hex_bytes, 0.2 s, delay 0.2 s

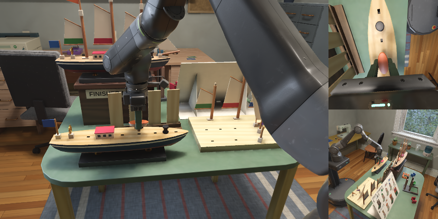R -83 389 684, 0 100 0, 13 0 -99, 27. Base. Camera 524, 1 44 90, 100 -2 0

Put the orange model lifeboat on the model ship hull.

806805849800800800FFF800800800
